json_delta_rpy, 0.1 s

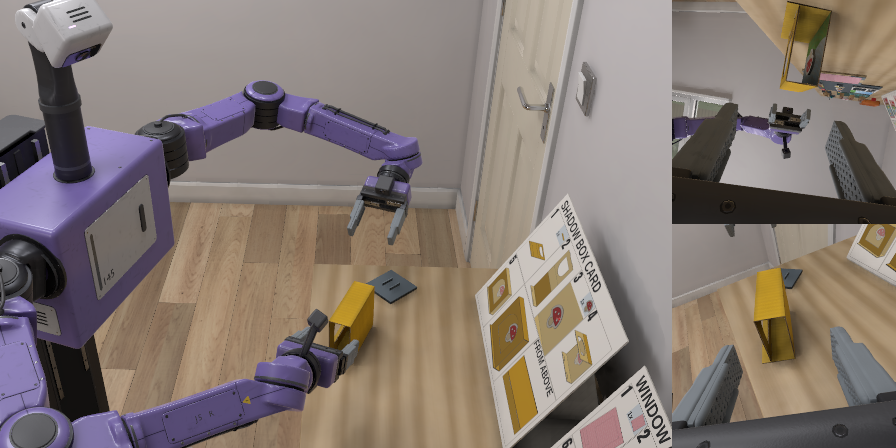R 523 -16 946, 4 93 -37, 100 -4 0, 75. L 494 318 953, -3 -92 -40, 100 -4 1, 75. Base. Camera 852 -956 1863, -27 78 -56, 94 33 2

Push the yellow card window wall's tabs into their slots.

{}
